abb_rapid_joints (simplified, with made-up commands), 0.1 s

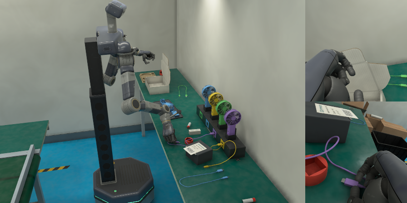R joints 87 40 -128 83 -10 -90 156, 344 -442 -1, 30 -30 -91, -33 -92 19, 2, tips 18 34 106, 18 58 108, 7 44 67, -9 41 60, -21 40 54. L joints -27 -20 81 137 54 -75 -4, 352 349 305, 44 -16 -88, -86 -34 -37, 17, tips 17 -25 106, 17 -70 108, 6 -44 74, -10 -40 66, -22 -39 59. Torso joints 693. Base. Camera -78 -1961 1051, 16 89 -43, 98 -20 -4
T_ROB_R: MoveAbsJ [87.4,40.0,-127.8,82.8,-10.2,-90.3,156.3], v10, fine, tool0;
T_ROB_R: g_MoveTo 1.7;
T_ROB_R: Set_thumb [18.0,34.1,105.8];
T_ROB_R: Set_index [18.3,57.7,107.9];
T_ROB_R: Set_middle [6.5,43.8,67.0];
T_ROB_R: Set_ring [-9.5,41.2,60.2];
T_ROB_R: Set_little [-21.1,40.4,54.2];
T_ROB_L: MoveAbsJ [-26.9,-20.4,80.8,137.3,53.9,-74.7,-3.6], v10, fine, tool0;
T_ROB_L: g_MoveTo 16.9;
T_ROB_L: Set_thumb [16.6,-24.6,106.2];
T_ROB_L: Set_index [16.9,-69.6,108.1];
T_ROB_L: Set_middle [6.4,-43.5,74.2];
T_ROB_L: Set_ring [-10.3,-40.4,66.0];
T_ROB_L: Set_little [-21.7,-39.5,59.2];
Set_torso [692.6];
Set_base [0.0,0.0,0.0];

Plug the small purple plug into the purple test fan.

T_ROB_R: MoveAbsJ [87.2,39.6,-127.7,82.0,-10.4,-89.8,156.5], v40, fine, tool0;
T_ROB_R: g_MoveTo 0.0;
T_ROB_R: Set_thumb [18.0,35.7,104.7];
T_ROB_R: Set_index [18.7,54.5,106.4];
T_ROB_R: Set_middle [6.5,43.8,66.9];
T_ROB_R: Set_ring [-9.6,41.4,60.1];
T_ROB_R: Set_little [-20.7,40.4,54.1];
T_ROB_L: MoveAbsJ [-27.0,-20.4,80.7,137.3,53.7,-74.7,-3.5], v10, fine, tool0;
T_ROB_L: g_MoveTo 17.3;
T_ROB_L: Set_thumb [16.3,-24.3,106.4];
T_ROB_L: Set_index [16.8,-70.0,108.2];
T_ROB_L: Set_middle [6.4,-43.5,74.3];
T_ROB_L: Set_ring [-10.3,-40.3,65.3];
T_ROB_L: Set_little [-21.5,-39.5,59.2];
Set_base [-0.1,0.0,0.0];
